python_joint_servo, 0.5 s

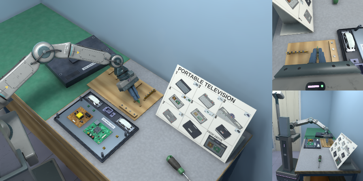R joints 69 69 -48 64 6 47 75, -84 -699 65, -62 -17 -77, -26 96 0, 7. Torso joints 541. Base. Camera -960 -157 1286, 56 -35 -75, -53 -85 -1
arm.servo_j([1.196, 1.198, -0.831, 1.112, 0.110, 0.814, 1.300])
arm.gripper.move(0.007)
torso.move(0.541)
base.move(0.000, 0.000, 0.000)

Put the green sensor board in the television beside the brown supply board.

arm.servo_j([0.907, 0.965, -0.930, 1.618, 0.064, 0.651, 1.330])
arm.gripper.move(0.000)
